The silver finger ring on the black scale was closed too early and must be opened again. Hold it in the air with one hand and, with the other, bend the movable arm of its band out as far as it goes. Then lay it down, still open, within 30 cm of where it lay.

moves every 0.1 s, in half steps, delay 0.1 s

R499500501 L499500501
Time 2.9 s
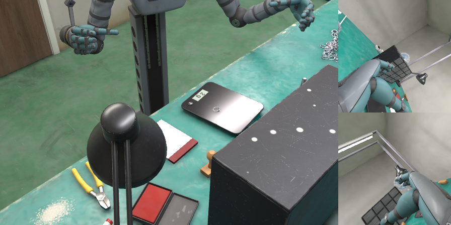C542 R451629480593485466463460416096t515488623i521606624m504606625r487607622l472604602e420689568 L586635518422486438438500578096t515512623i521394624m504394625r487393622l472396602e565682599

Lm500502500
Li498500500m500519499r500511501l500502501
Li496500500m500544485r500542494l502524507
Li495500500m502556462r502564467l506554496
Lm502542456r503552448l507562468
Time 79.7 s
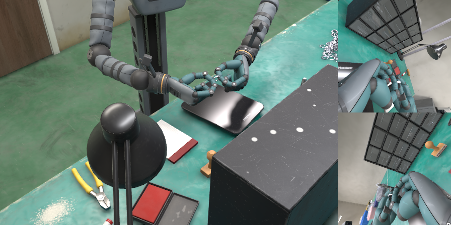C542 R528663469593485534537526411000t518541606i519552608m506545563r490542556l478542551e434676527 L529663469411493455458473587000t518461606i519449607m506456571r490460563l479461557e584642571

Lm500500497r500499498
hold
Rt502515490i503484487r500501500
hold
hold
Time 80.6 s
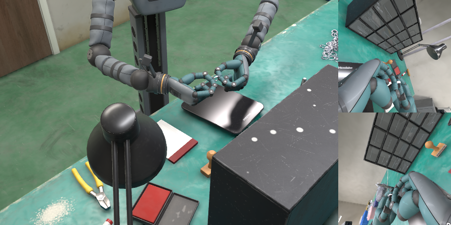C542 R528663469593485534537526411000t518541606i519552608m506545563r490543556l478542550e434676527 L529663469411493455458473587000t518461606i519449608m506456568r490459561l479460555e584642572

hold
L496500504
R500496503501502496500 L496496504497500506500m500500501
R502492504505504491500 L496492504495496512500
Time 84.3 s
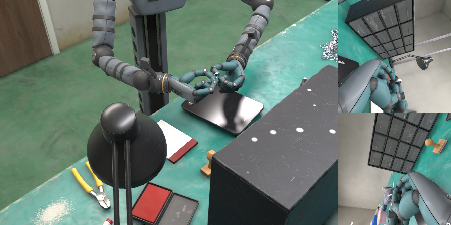C542 R528660469592473529537527411000t517540606i520552608m506545563r490543556l478542550e436679530 L528661469420469448452480585004t517467606i518439608m507456574r490460566l479461558e579656573

hold
L497498503
hold
L499498501499502501500t500495500i500505500
Rt503516490i503484488 L501496501499508501500
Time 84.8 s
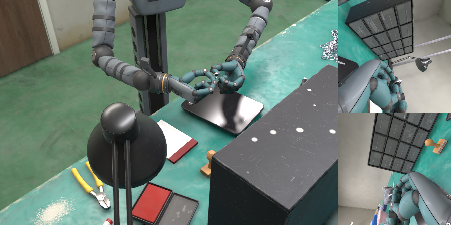C542 R528660469592473529537527411000t517540606i520552608m506545563r490543556l478542550e436679530 L528661469421468448451481585004t517467606i518440608m507456574r490460566l478461560e579656573

L501496501500510500500i500505500
L500498503500506500500i501505500
Li501505499
Lt500499500
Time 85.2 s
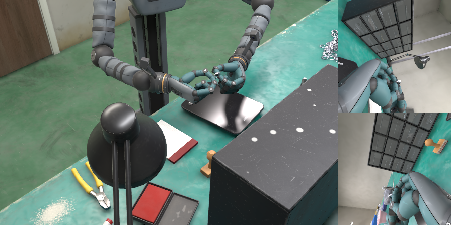C542 R528660469592473529536527411000t517540606i519552608m506545563r490543556l478542550e436679530 L528660469418468452456481588000t517462606i519446608m507456574r490460566l478461560e579654572

Lt500501500i500501500
Lt501495497i501506497m500501499r500500499l501500499
Lt502488492i502511492m500500497r500500497l501500497
Lt503484489i504515488
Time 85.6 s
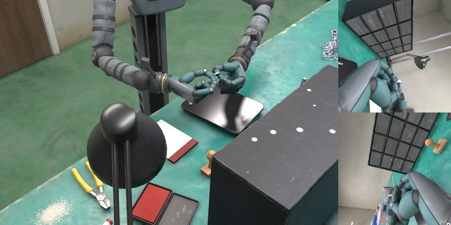C542 R528660469592473529537527411000t517540606i519552608m506545563r490543556l478542550e436679530 L528660469418468452456481588000t517461606i519449608m507456573r490460566l479461559e579654572

Lt503485491i503513490m500500497r500500497
L500498503t502486492i502512492m500500497r500500497l501500498
Lt502489495i502510495m500500497l500500498
Lt501492496i501507496m500500497r500500497l500500498
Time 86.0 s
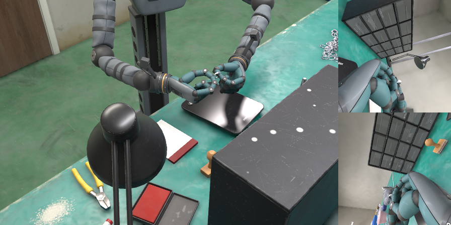C542 R528660469592472529537527411000t517540606i519552608m506545563r490543556l478542550e436679530 L528660469418467452456481588000t517460605i520449607m507456569r490460562l479461556e579654572

Lt501495498i501505498r500499498l500499498
Lt500498499i499502499l500499499
Rt503512492i503488491 Li498503498m500500502r500499501l500500501
Rt501504498i501496498 L499498501
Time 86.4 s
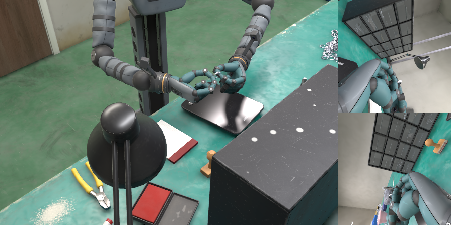C542 R528660469592472529537527411000t517540606i519552608m506545563r490543556l478542550e436679530 L529661469419468452456481588000t518461606i520449608m507456567r490459560l479460554e579654572

Rt500499500i500501500 Lm500500503r500500502l500500502
Rt500498500 Lt501497498
Rt500497500i500502500
Rt500497500i500503500
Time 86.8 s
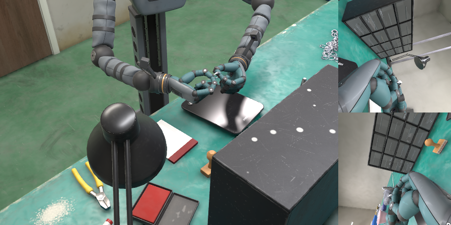C542 R528660469592473529536527411000t517539606i519553608m506545563r490543556l478542550e436679530 L529660469419467452456481588000t518461606i520449608m507456570r490459562l478460556e579654572

Rt500494500i499507500m500500502r500499501l500499501
Ri499507500m500499506r500497503l500499503 Lt500496498
Rt500497500m500498507r500498506l501498506
Rm500499507r500499504 Lt501494497i501505497
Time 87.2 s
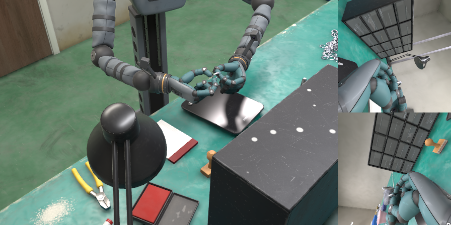C542 R528660469592473529537527411003t517534606i518560608m506544567r490541558l478540552e436679530 L529660469418468452456481588000t518461606i520449608m507456570r490459562l478460556e579654572

Rm500500506r500500503l500499503
Rr500500502l500500502 Lt501493497i501506497m500500499r500500499l501500499
L500498503501500499500
R499498501496498507500i500499500r500500502l501500502 L500496503507502490500t501492496i501508495m500500498
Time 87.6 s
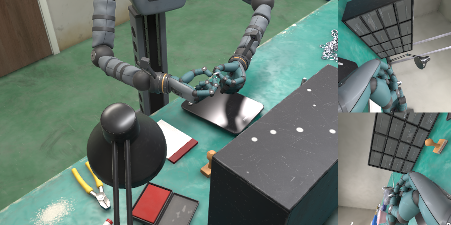C542 R528660469592473529537527411004t517533606i518561608m506544573r490540562l478539557e436679530 L529661469418468452456481588000t518461606i520449608m507456570r490459561l479460556e579654572

R499496501491496516500r500500502 L500494503512506478500t501491495i501509494r500499499l500500499
R499494501488496522500r500500502l500500502 L502494504513506474500
R499494501488496522500r500500502 L502494504513506474500t501490494i502510493m500500499r499499499
R499496501488496519500l500500501 L500494503515506475500
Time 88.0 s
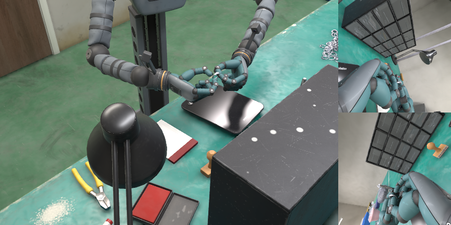C542 R528660469593486533536526410004t517533606i518560608m506544574r490540565l479539559e433676527 L529660469413485453456480588000t518460606i519449608m507456568r490459560l479460555e582649573

R499496501491496516500 L499496501512504478500t501488493m500500499r500500499l500500499
R499496501495498509500 L497496503507502487500i502511492m500500499
hold
Lt502487492i503513491m500500498r500499499l500499499
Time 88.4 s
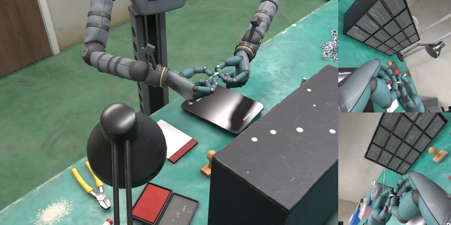C542 R528660469593497535535524409003t517533606i518560608m506544574r490540566l479539560e431672523 L529661469411500455456479587000t518460606i520449608m507456567r490459560l478460554e584644573

R497498503500500500500
Lt502486491i503513490r499499498
hold
L494498503t502485490i503514489m500499499l501500499
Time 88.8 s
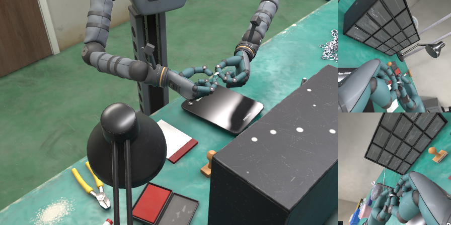C542 R528660469593497536535524410003t517533606i518560608m506544574r490540566l479539560e430672523 L529660469411500455456479587000t518460606i519449608m507456565r490458558l478459553e584644573

L493498504
Lt503483489i504515488r500500499
hold
Lt503482488i504516487m500500499l500499499
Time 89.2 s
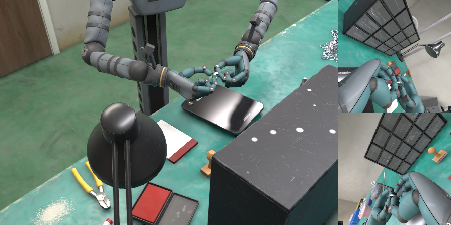C542 R528660469593497536535524410003t517533606i518560608m506544574r490540566l479539560e430672523 L529660469411500455456479587000t518460606i519449608m507455564r490458557l479459552e584645573

hold
R502500504499498499500
R506502505498498496500
R506504505498498493500
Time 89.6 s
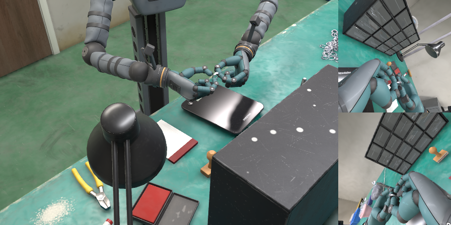C542 R528660469593496536536523410003t517533606i518560608m506544574r490540566l479539560e431672523 L529660469411500455456479587000t518460606i519449608m507455563r490458557l478458551e584645573

R504504507498496493500
R503502506
hold
R499498501499500499500
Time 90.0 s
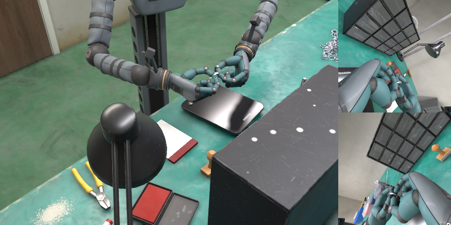C542 R529661470592493538539521410003t517533606i518560608m506544574r490540566l479539560e433674524 L529660469411500455456479587000t518460606i519449608m507455563r490458557l478458551e584645573

hold
hold
hold
R500500503t500504500i500495500
R502500504
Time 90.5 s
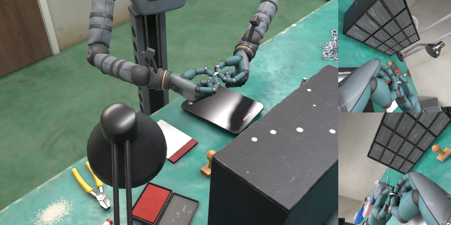C542 R529661470592493538539520410003t517534606i518560608m506544574r490540566l479539560e433674524 L529660469411500455456479587000t518460606i519449608m507455563r490458557l478458551e584645573

Rt500504500i500495500
Ri501495499
Ri501495499
Rt500502500
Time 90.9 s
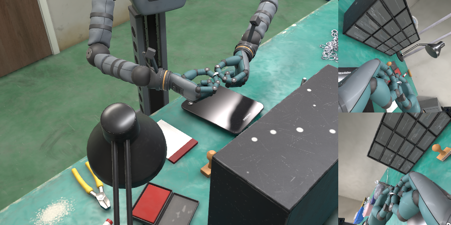C542 R530661470592493538539520410000t517538606i519554608m506544574r490540566l479539560e434674524 L529660469411500455456479587000t518460606i519449608m507455563r490458557l478458551e584645573

Rt500503500i500498500
Rt500504500i500501500
Rt501505497i501495497m500500499r500500499l500500499 L490498505500502500500
Rt502510492i503489492m500500497r500500497l500500497 L473496505e490534499
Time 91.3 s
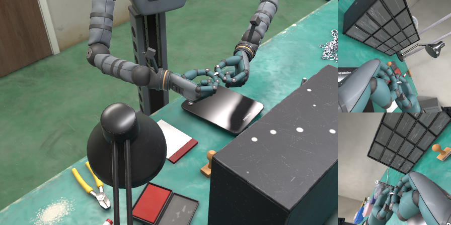C542 R530661470592493538539520410000t517540607i519552608m506544574r490540566l479539560e434674524 L529660469411500455456479587000t517460606i519449608m507455563r490458557l478458551e584645573

R496498502500498503500t502515489i503485489l501500497 L476494505499498499500e474582514
R497498503499496504500t502516490i503485490m500500497r500500497 L503498506500488497500e467592527
R500498503497496503500m500500497r500500497l501501498 L513500504501484499500
R500498500497498503500m500500497l500500498 L507500504501486499500
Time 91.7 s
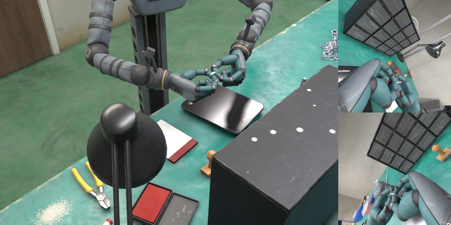C542 R529661470592495540540521411000t518540606i520550607m507544570r490540562l479539557e433673524 L528660470413501451452480585000t517460606i519449608m507455563r490458557l478458551e580658577

R496496499499498504500t502517488i503484488m500500497r500500497l500500498 L502500504500488497500
R494496497499500507500t502516489i503486489m500500497r500500497l500500498 L502500504501480496500
R494496497495504509500t502517489i503485489m500500497l500501498 L504500504503474494500
Rt502518488i503484488m500500497r499501498l500501498 L506500505503480497500
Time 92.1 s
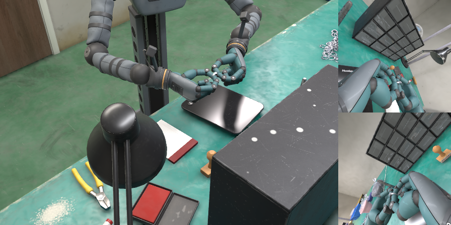C542 R529661470591499541540521411000t518541606i520549608m507544566r491540559l479540554e433672522 L528660469420504440440480578000t517460606i519449608m507455563r490458557l478458551e572670579

R494496500499504501500i504484487m500500497r499501498l500501498 L506500505
R496496499t503518487i504483486m500501498
Rt503519487r500501499l500501499 L506500503
R494496497499500501500m500501499l500501499 L503500503499498499500
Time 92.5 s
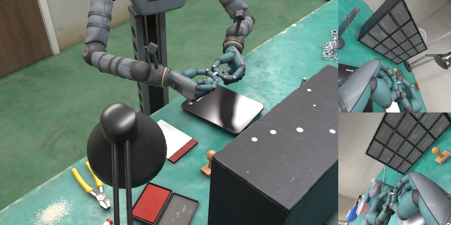C542 R529661470592501539538521410000t518541607i519549608m507544563r490541557l478541552e432671522 L529660470424505435436479574000t517460607i519449608m507455563r490458557l478458551e566675580

R493496499496502507500r500502499 L502500504500488497500
R491496497492504514500 L500500506503476494500
R491496497491504516500 L502500507504470493500
R493496496491504516500 L503500506503470494500
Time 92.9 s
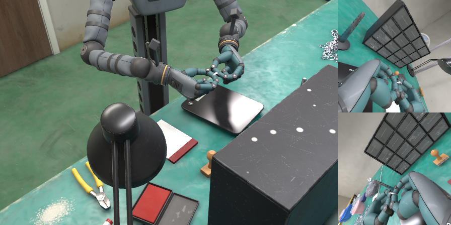C542 R529661470592509538536520409000t518542608i519550609m507545563r490543556l478542551e430669521 L529660469433507426427480565000t517460607i519449608m507455563r490458557l478458551e560680580

R493496496 L504500504501482496500
R493496496497502503500t503519486 L506500503500494497500
Lt502485490i503514489r500499499
Lt502487492i503512491l500501500
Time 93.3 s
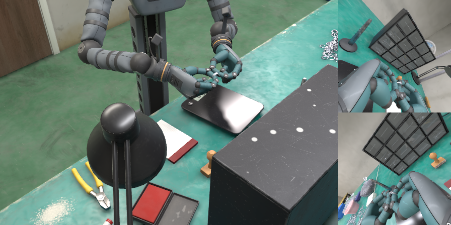C542 R529661469592516537533519408000t518542608i519550609m507545562r490543556l478542551e429667519 L529660469442509419419481556000t518460607i519449609m507455563r490458557l478458551e550684580

Lt501490494i502509493m500500501r500500501l501501501
R491496497496506504500 L503498506500496497500t500493496i501507495m500501503r500501502l501501502e501498499
R491496497493510507500 L503498506501490496500t501492495r500501503l501501503e496500496
R491498497492512509500 L503498506501488496500e491500495
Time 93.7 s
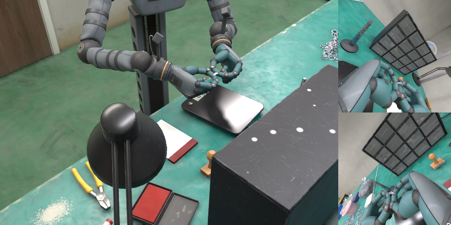C542 R529661469592519534531518407000t518542608i519550609m507545562r490543556l478542551e428667519 L530660469444510418418482554000t518462608i522450609m507456565r490458558l479459553e550684580

R494498497492512509500 L502500504500488497500t501492494i498503497m499500502r500501502e491500495
R494496497495508506500i504482485 L502500504500492497500t501494495i497501498m499500502r500501502l500500501
Lm500500503l500500502
R496498499 Lr500500502
